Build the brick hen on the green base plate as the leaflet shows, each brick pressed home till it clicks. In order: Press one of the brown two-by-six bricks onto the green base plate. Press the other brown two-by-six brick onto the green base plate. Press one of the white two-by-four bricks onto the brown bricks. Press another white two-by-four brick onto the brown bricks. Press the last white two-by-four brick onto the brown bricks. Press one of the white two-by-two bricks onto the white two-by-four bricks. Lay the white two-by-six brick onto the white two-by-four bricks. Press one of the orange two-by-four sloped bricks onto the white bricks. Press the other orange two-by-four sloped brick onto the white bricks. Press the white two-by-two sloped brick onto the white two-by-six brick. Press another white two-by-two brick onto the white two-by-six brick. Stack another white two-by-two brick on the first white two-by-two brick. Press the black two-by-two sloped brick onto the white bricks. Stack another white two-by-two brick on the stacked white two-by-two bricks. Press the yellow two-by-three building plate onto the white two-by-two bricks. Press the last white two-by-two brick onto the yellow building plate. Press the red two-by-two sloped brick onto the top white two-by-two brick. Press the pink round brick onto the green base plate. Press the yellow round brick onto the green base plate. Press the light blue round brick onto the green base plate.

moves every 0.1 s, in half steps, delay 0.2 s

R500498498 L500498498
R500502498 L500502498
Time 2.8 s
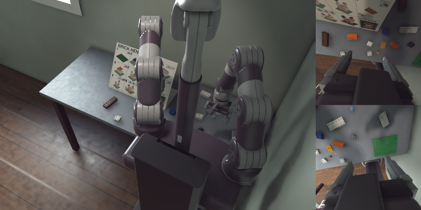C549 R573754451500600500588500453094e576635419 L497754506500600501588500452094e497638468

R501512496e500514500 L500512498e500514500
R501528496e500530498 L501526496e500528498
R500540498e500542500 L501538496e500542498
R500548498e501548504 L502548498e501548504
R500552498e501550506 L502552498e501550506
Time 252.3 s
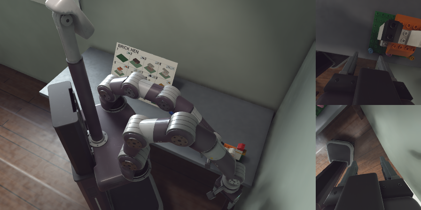C549 R572771360500600500564500424079e522666373 L568798422508598516589500455067e514700439

L422450445486500507500
L423452447
L432460453
L445468462
L466480479
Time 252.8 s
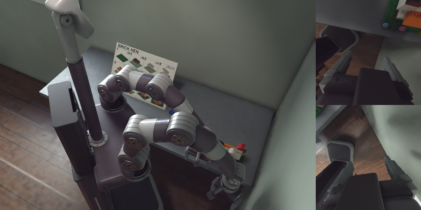C549 R572771360500600500564500424094e523666373 L550785409501600500589499455094e504684438

hold
hold
hold
hold
hold
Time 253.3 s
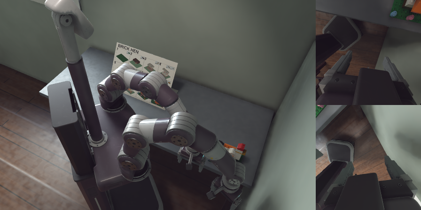C549 R572771360500600500564500424094e523666373 L543781404500600500589499455094e499680436

hold
hold
hold
hold
hold
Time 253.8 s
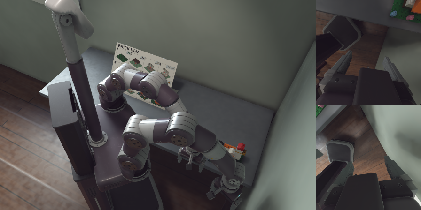C549 R572771360500600500564500424094e523666373 L543781404500600500589500455094e499680436

hold
hold
hold
hold
hold
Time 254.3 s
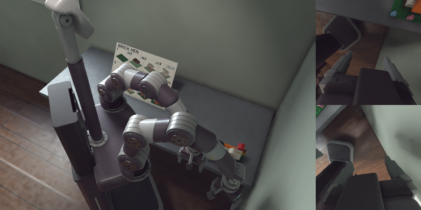C549 R572771360500600500564500424094e523666373 L543781404500600500589500455094e499680436

done
